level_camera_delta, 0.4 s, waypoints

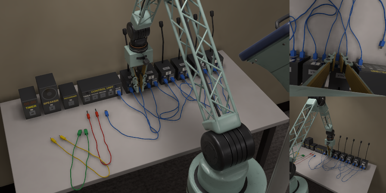R -25 1265 1540, 1 100 -1, -93 0 -37, 14. Base. Camera 1317, 0 65 76, 100 0 0

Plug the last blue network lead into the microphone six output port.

R496500510501499500486 B500500500
